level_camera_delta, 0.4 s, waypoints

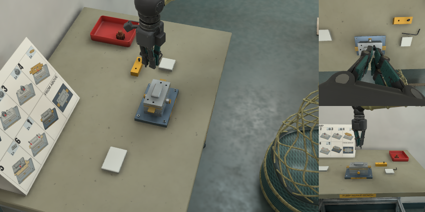R -28 915 980, 0 100 1, 56 -1 83, 8. Camera 1132, 0 76 65, 100 0 0

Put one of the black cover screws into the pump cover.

R519568425499548500492
